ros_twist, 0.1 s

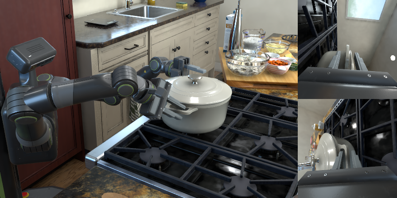R 538 -521 147, 79 15 -59, -44 -53 -72, 23. L 702 -266 149, 58 -82 0, 0 0 100, 40. Camera 245 -1436 623, 19 89 -41, 98 -21 0

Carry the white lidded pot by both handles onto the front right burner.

right_twist: {linear: {x: 0.000, y: 0.000, z: 0.000}, angular: {x: 0.00, y: 0.00, z: 0.00}}
right_gripper: {position: 0.000}
left_twist: {linear: {x: 0.000, y: 0.000, z: 0.000}, angular: {x: 0.00, y: 0.00, z: 0.00}}
left_gripper: {position: 0.000}
